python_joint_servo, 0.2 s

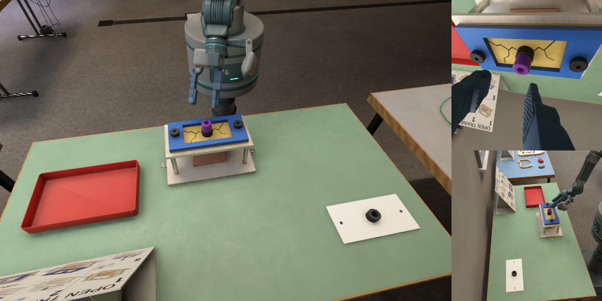R joints 7 22 143 5 -26 -2, 509 -70 234, 63 -12 -76, 19 98 0, 50. Torso joints 251. Base. Camera 1069 -74 695, -64 5 -77, 7 100 1
arm.servo_j([0.124, 0.386, 2.502, 0.096, -0.450, -0.034])
arm.gripper.move(0.050)
torso.move(0.251)
base.move(0.000, 0.000, 0.000)

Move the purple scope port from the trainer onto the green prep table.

arm.servo_j([0.116, 0.458, 2.481, 0.097, -0.508, -0.027])
